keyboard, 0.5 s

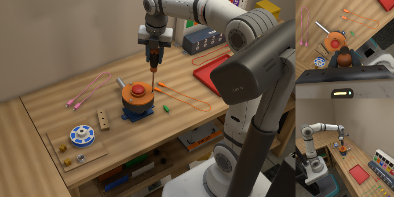R 42 800 994, 0 100 1, 99 0 -15, 31. Base. Camera 1920, 2 71 71, 100 -2 0

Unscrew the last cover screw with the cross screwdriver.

> r7 e11 x10
